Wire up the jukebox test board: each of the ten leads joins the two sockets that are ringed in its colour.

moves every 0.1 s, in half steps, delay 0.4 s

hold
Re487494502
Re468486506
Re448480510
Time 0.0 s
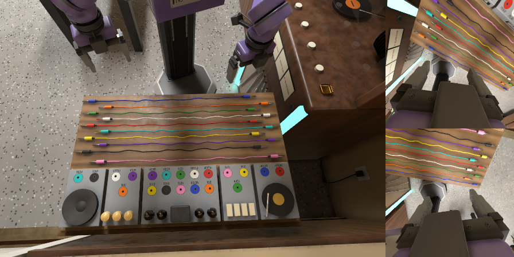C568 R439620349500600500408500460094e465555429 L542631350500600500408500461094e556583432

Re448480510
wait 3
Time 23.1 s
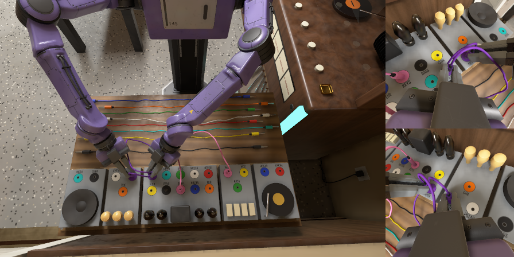C568 R447682277544569442421499439012e394599372 L465682278452569446426501567012e547615362

R500502500 L500502500
R500498500 L500498500
hold
hold
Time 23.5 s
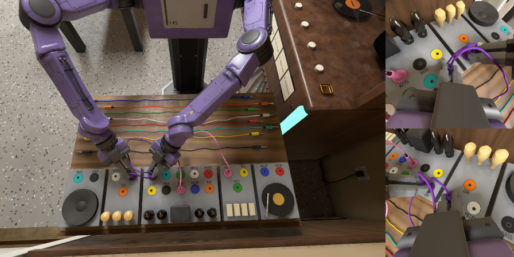C568 R447683277544568441420499440012e393600372 L465683278451568445425501567012e548616362

hold
hold
hold
hold
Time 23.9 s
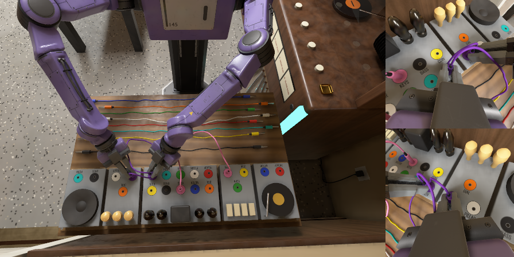C568 R447683277543570444421500439012e394598373 L465682278453570447426500567012e548615362

R501496503
hold
hold
hold
R499498502
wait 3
R499498502500500500510 L502498501500500500510
hold
hold
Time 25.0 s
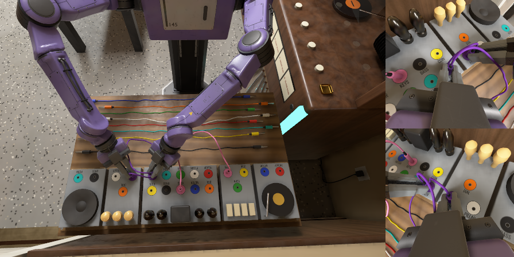C568 R447683277543571444421500439012e394598372 L465682278453571447426500567012e548615362

hold
R500498500 L502496501
R499486504 L504482506
R495470509 L515460511
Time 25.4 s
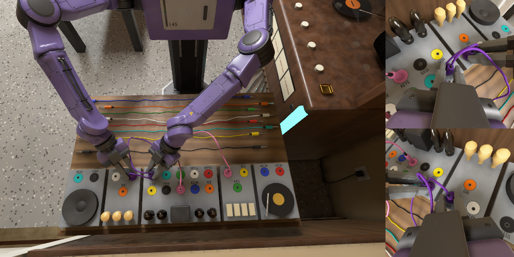C568 R447682278543571444421500439022e394598373 L465682278453571447426500567022e548615362

R488448517 L528432522
R480430523503496505500 L551412532498504493500
R470414528510488520500 L575396540496510473500e570404523
R458406532517480537500 L603396547495516450500e569398533
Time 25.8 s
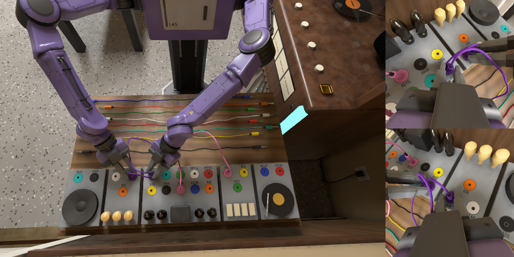C568 R446680278543571444421500439022e394596373 L466679279453571447426500567022e550612362

R446404535523474552500 L624404552495518431500e558400540
R433408537526470561500 L640420553497518421500e548404545
R417420540529468566500 L655438553501516414500e537414548
R401434543532466570500 L665456555506514411500e529426547
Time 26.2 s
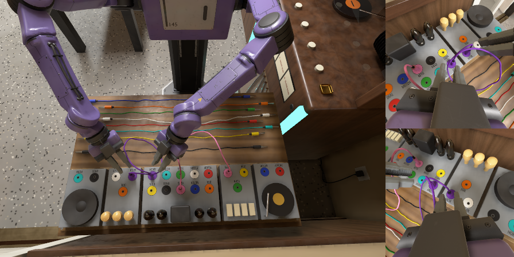C568 R443668282540576449424496435022e394587379 L476665284459574448429510570022e560598365

R390456546533466572500 L676472554514510412500e522438543
R382480545533464572500 L682488554523506413500e514452534
R380508544532464574500 L685504553530504415500e507468523
R383534541534464575500 L685522551540502418500e501486511
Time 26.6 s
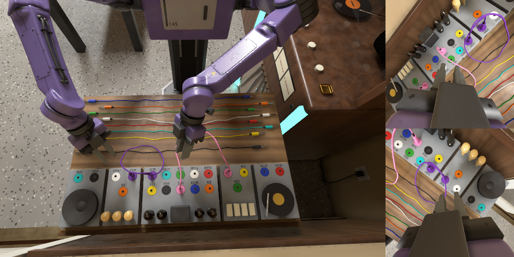C568 R431655288518592467440484421022e400576383 L500654292490585449447539575022e567583372

R393558536534464575500 L680538549549502421500e495506496
R408576531532464574500 L672554547557502428500e492524480
R424592525531464571500 L659570542562504432500e485542468
R438602522530464569500 L646588538567506438500e479562455
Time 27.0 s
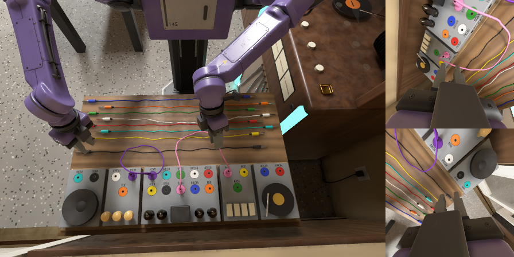C568 R412655296485598484464480409022e406573382 L528654300528587460470548583022e570577377

R454610517530466567500 L626608533570510441500e470588446
R469608511527470559500 L601620527565512450500e466602444
R481600506518478542500 L570620519547510467500e473598453
R491580503 L542604512527506482500e484580467
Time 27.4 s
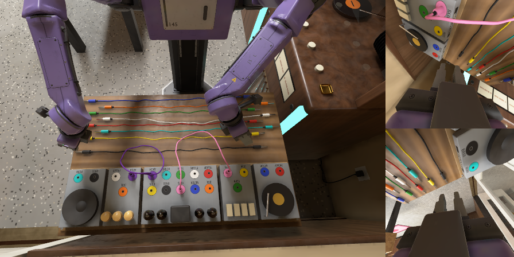C568 R399668300451587495489488401022e416576374 L555664306560579485487528595022e568582373

R497556503503494509500 L522574509
R499534504 L511546506
L503524503
hold
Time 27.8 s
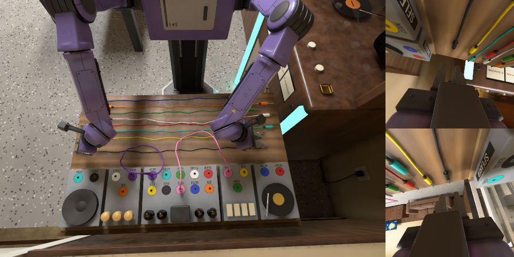C568 R395685302430572497505500400022e426587365 L568684309576565503496500600022e564597365

hold
hold
hold
hold
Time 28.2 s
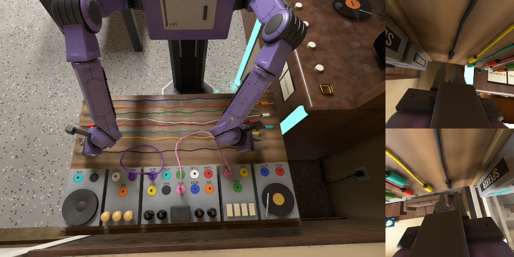C568 R395688302430571496505500400022e427590363 L569688310576564503496500600022e563601364

hold
R500502500
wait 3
R499518497 L502516501
R497534495 L503532499498498499500
R497542495 L503540499
